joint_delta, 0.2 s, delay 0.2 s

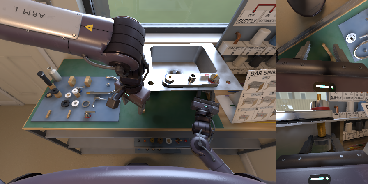R joints -23 30 -18 112 50 4 19, 501 -346 171, 93 -33 19, -33 -94 1, 48. L joints 124 18 -106 119 -70 25 -26, 360 18 244, 0 0 -100, 60 80 0, 63. Torso joints 762. Base. Head 0 53. Camera 129 -1 645, 60 0 -80, 0 -100 0

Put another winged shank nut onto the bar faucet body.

R500505505511496489497490 B500500500
